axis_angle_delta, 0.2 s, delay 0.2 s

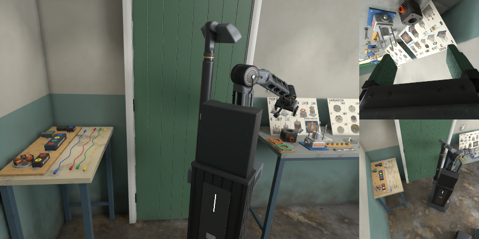R 446 -131 283, 75 6 -66, 6 99 15, 94. Base. Camera -1005 -289 631, 80 50 -32, 54 -84 5

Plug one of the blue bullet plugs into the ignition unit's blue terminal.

position: -0.1 0.0 0.0; rotation: 0.07 -1.00 -0.05 0.1
base: 0.3 0.0 0.7
